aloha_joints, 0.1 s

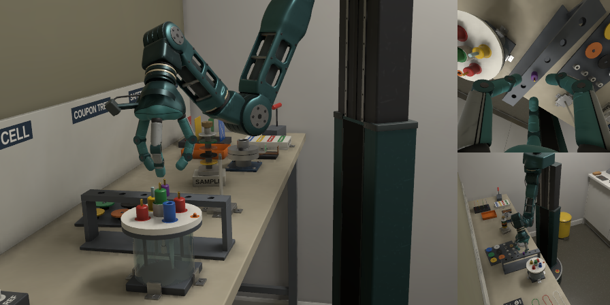R joints -23 22 115 30 -106 148, 441 209 169, 0 0 -100, -32 -95 0, 48, tips 0 -33 152, 28 16 152, -28 16 152. Torso joints 760. Base. Camera 556 1210 423, -23 -95 -23, -97 25 -3
[-0.395, 0.389, 2.003, 0.529, -1.843, 2.577, 0.33, 0.000, -0.033, 0.152, 0.028, 0.016, 0.152, -0.028, 0.016, 0.152, 0.760, 0.000, 0.000, 0.000]

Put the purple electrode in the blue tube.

[-0.396, 0.383, 1.996, 0.526, -1.831, 2.570, 0.31, 0.000, -0.030, 0.152, 0.026, 0.015, 0.152, -0.026, 0.015, 0.152, 0.760, 0.000, 0.000, 0.000]
